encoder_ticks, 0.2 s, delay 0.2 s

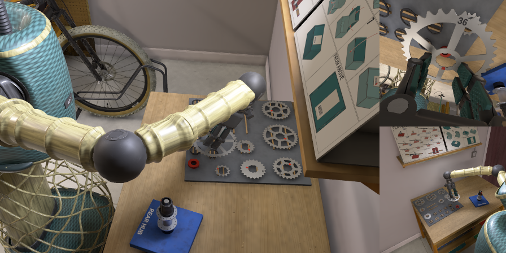R joints 105 28 74 89 125 99 -130, 705 -57 146, -46 -6 -89, 15 -99 -1, 50. Torso joints 612. Camera 766 -997 1044, -10 73 -67, 99 15 1
3245,2361,2889,3064,3470,3173,568,50,612

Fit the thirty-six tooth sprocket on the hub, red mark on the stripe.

3286,2490,2878,3156,3487,3184,619,42,612
